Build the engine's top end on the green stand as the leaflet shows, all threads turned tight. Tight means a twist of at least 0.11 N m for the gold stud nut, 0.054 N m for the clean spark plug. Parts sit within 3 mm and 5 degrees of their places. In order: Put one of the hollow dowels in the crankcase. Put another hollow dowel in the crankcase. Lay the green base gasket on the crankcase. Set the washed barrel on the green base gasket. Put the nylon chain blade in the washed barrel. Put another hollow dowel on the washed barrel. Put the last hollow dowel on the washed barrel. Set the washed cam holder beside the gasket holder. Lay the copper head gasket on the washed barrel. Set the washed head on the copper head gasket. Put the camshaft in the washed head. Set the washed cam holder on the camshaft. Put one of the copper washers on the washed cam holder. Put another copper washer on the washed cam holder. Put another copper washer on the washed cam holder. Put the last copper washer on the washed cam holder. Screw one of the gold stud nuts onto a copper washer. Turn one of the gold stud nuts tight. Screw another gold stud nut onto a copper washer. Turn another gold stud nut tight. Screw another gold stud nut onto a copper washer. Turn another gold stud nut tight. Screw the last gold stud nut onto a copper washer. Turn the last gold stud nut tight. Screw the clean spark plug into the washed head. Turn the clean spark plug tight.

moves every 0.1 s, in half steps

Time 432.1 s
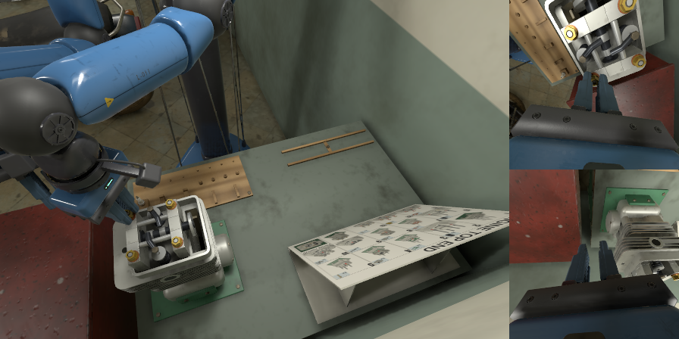C557 R405610301522591464585500552020e397587396 L442603291500600500462499408012e475553364

L497500501500608500500
L497500501500608500500
L497500501500608500500
L497500501498608499500
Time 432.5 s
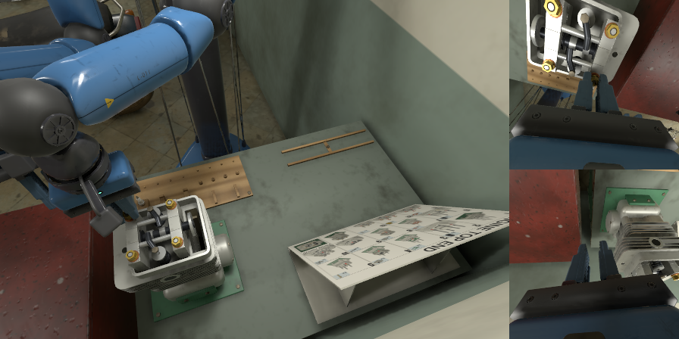C557 R405610301522591464585500552020e397587396 L442603291500600500406500466012e475553364

L498500499498608499500
L497500501500600500500
L497500501500562500500
L497500501500522500500
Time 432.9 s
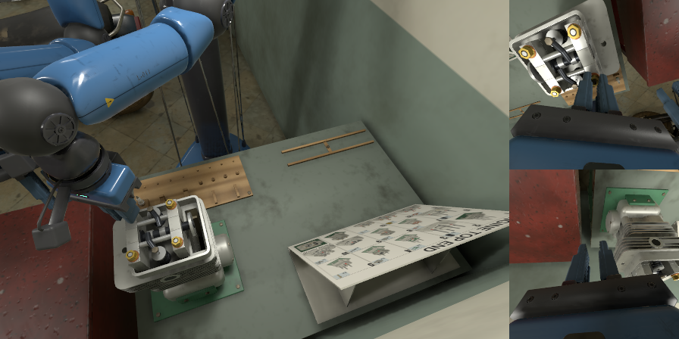C557 R405610301522591464585500552020e397587396 L442603291500600500403500524012e475553364

hold
hold
L497500501500498500510
L497500501500498500507
hold
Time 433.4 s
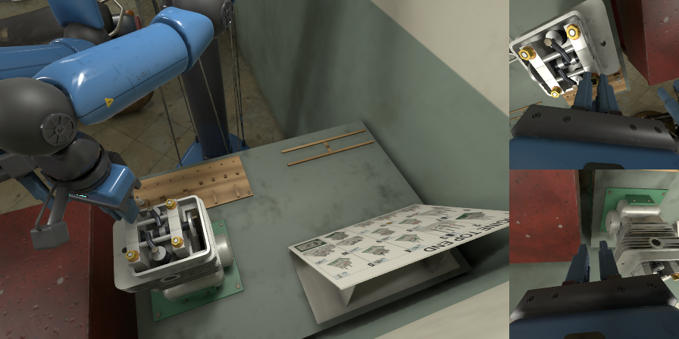C557 R405610301522591464585500552020e397587396 L442603291500600500403500524012e475553364

hold
L500498500500492500500
L502498501500456500500
L502498501500416500500
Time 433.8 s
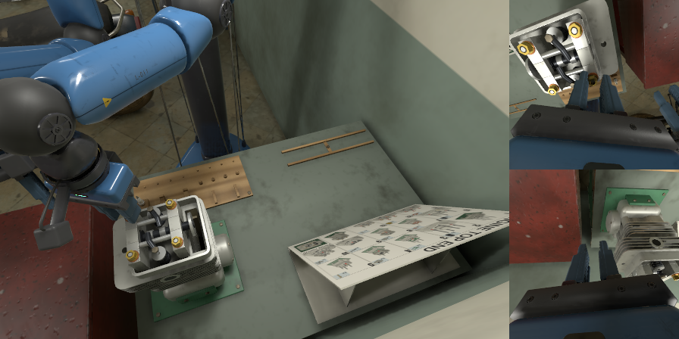C557 R405610301522591464585500552020e397587396 L441603291500600500400500509022e475553364

L500500500500398500500
L500500500500396500500
L500498500499396502500
L500498500499396502500
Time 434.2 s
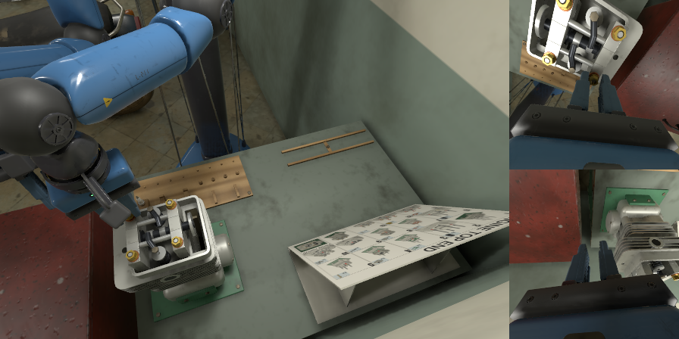C557 R405610301522591464585500552020e397587396 L441603291500600499423499436019e475553364

L500500500500394500500
L500500500500394500500
L500498500502396501500
L502500501502396501500
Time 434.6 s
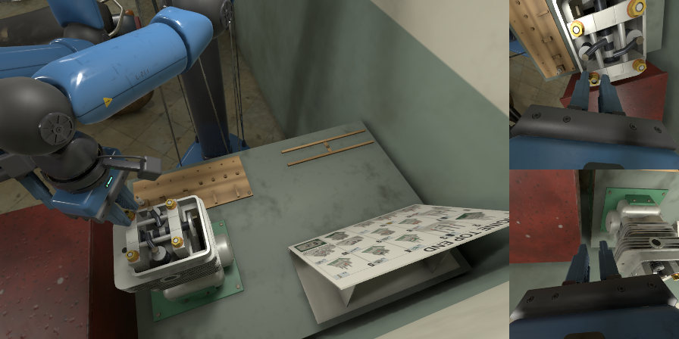C557 R405610301522591464585500552020e397587396 L441603291500600500493500400019e475553364

L502500501500396500500
L499498502500396500500
L499498502500394500500
L500500500500394500500
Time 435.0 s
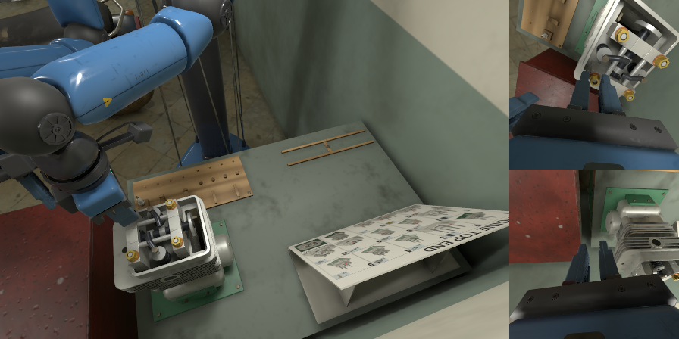C557 R405610301522591464585500552020e397587396 L442603291500600500567500426019e475553364

L500500500500396500500
L500498500500396500500
L500498500500396500500
L500498500499396502500
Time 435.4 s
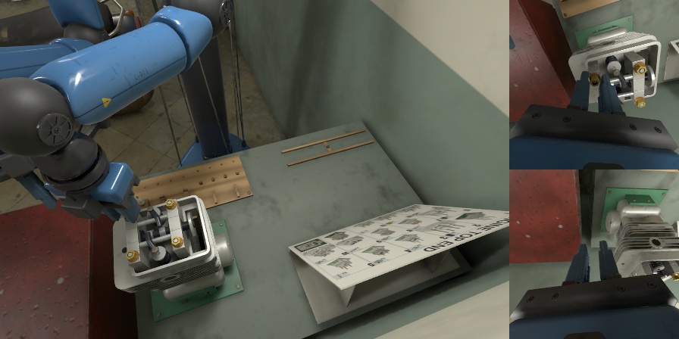C557 R405610301522591464585500552020e397587396 L442603291500600500600500497019e474552363

L500498500499394502500
L502500501500394500500
L499500502500396500500
L499500502500396500500
